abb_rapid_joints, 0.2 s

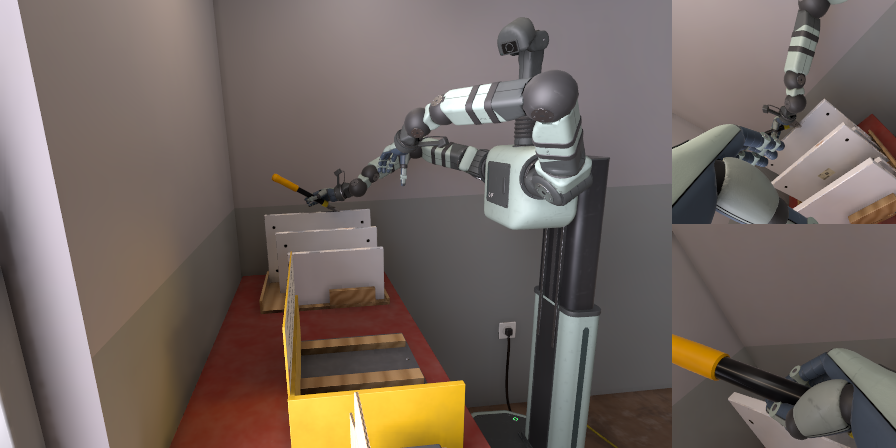R joints 115 49 43 88 15 44 36, 706 -370 333, 91 30 -28, 30 -95 -7, 0, tips 13 39 102, 18 44 104, 4 41 102, -9 38 100. L joints 144 43 58 114 18 -27 -63, 441 28 455, 10 -28 -96, -28 91 -29, 81, tips 13 10 103, 18 -89 104, 3 -90 105, -11 -90 102. Torso joints 828. Base. Camera 649 1121 576, -3 -97 -22, -100 4 -4
T_ROB_R: MoveAbsJ [115.0,49.1,42.5,88.5,14.9,44.1,36.0], vmax, fine, tool0;
T_ROB_R: g_MoveTo 0.0;
T_ROB_R: Set_thumb [13.4,39.4,101.7];
T_ROB_R: Set_index [17.8,44.5,104.2];
T_ROB_R: Set_middle [4.1,41.2,102.1];
T_ROB_R: Set_ring [-9.3,38.2,99.7];
T_ROB_L: MoveAbsJ [143.8,42.5,58.0,113.9,18.5,-27.2,-63.3], vmax, fine, tool0;
T_ROB_L: g_MoveTo 80.6;
T_ROB_L: Set_thumb [12.6,10.3,103.3];
T_ROB_L: Set_index [17.7,-89.0,104.3];
T_ROB_L: Set_middle [3.4,-89.5,105.3];
T_ROB_L: Set_ring [-10.5,-90.1,102.1];
Set_torso [828.1];
Set_base [0.0,0.0,0.0];

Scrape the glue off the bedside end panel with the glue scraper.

T_ROB_R: MoveAbsJ [117.7,53.5,39.7,96.0,11.7,48.3,33.9], vmax, fine, tool0;
T_ROB_R: Set_thumb [20.0,58.6,91.3];
T_ROB_R: Set_index [15.8,21.4,91.0];
T_ROB_R: Set_middle [3.9,38.2,100.3];
T_ROB_R: Set_ring [-9.3,38.1,99.7];
T_ROB_L: MoveAbsJ [143.9,42.5,58.1,114.1,18.5,-27.1,-63.1], vmax, fine, tool0;
